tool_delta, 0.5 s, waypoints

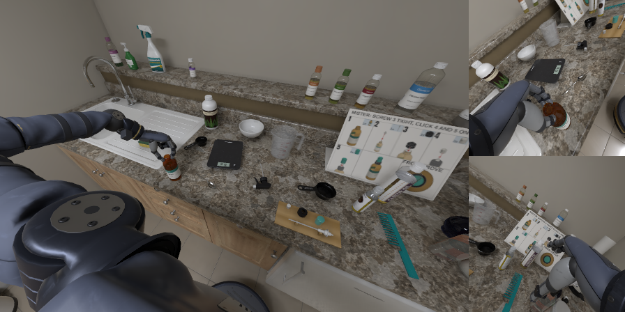R 546 312 117, 3 91 42, 26 -41 87, 96, tips 15 -12 123, 21 106 124, 4 106 125, -13 107 122, -28 104 102. L -283 469 465, 12 98 -17, -81 0 -59, 21, tips 15 -27 125, 24 -63 126, 6 -64 126, -10 -40 65, -21 -39 59. Base. Head 34 45. Camera 1517, 0 71 71, 100 0 0

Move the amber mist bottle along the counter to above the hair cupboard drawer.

R500500500t500500500 L506499481500500500483t503472491i498513495m499513494r500500495l501500495 B500500500 E500500
